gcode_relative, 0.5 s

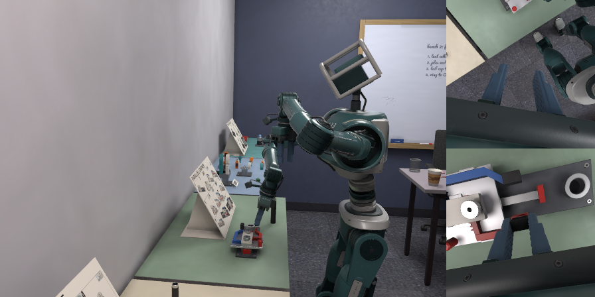R 394 46 87, 28 0 -96, 2 -100 1, 22. L 294 203 388, 0 0 -100, -70 -71 0, 36. Base. Camera 314 1651 703, 14 -97 -19, -99 -14 1

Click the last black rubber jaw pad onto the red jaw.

T1 G91 G1 X1.0 Y1.7 Z-7.2 A-0.1 B0.0 C-0.7 S0.0
